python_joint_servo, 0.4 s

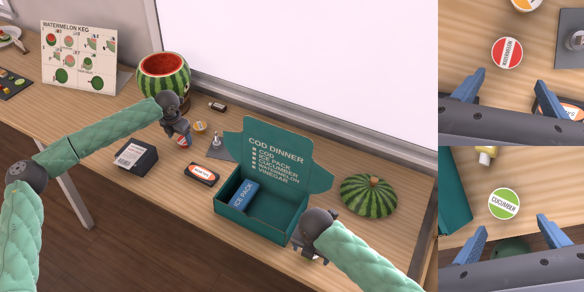R joints 106 53 -102 119 88 -82 69, 710 -221 71, 17 -2 -99, -7 -100 0, 82. L joints 91 48 -85 79 85 -87 27, 950 386 76, 16 -2 -99, -7 -100 0, 82. Torso joints 538. Base. Camera 136 -271 1095, 60 35 -72, 47 -88 -5
right.servo_j([1.842, 0.923, -1.786, 2.068, 1.544, -1.433, 1.206])
right.gripper.move(0.082)
left.servo_j([1.591, 0.830, -1.482, 1.379, 1.489, -1.523, 0.475])
left.gripper.move(0.082)
torso.move(0.538)
base.move(0.000, 0.000, 0.000)

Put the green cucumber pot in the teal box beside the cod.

right.servo_j([1.836, 0.923, -1.790, 2.071, 1.536, -1.427, 1.209])
left.servo_j([1.581, 0.822, -1.485, 1.335, 1.478, -1.498, 0.439])
torso.move(0.544)
